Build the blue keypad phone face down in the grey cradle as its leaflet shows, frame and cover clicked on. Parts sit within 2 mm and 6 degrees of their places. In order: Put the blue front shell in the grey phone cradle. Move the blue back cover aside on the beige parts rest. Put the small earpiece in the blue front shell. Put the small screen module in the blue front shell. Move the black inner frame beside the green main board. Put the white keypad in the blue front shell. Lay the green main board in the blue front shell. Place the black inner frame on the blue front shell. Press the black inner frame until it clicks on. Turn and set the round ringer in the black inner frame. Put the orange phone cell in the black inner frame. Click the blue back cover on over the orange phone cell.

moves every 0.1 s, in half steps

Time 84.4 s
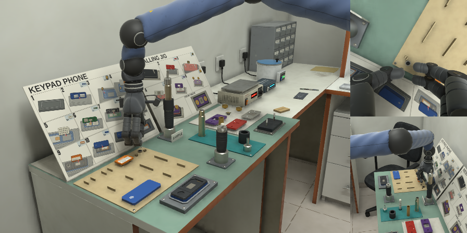C521 R461625503499600492485492401015t500480658i515518660m485518660e561503539

R502528499t500501500i500500501m500500501
R501526497t500502500i500499500m500499500
R501518497t500503499i500498499m500498499
R501510497t500500501i500499500m500499500
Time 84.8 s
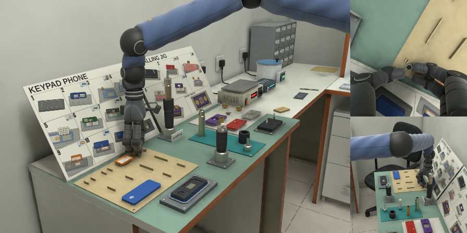C521 R461631504499600492485492401013t500482658i515518660m485517660e560506539

hold
Rt500498501
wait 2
Rt500501500i500499500m500499500
Rt500502499i500498499m500498499
Rt500501500i500499500m500499500
Rt500502499i500499499m500499499
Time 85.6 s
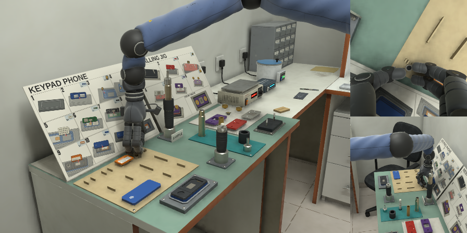C521 R461632504499600492485492401010t500483658i515516660m485515660e560507539

hold
Rt500502500i500498500m500498500
R501498497t500501500i500499500m500499500
hold
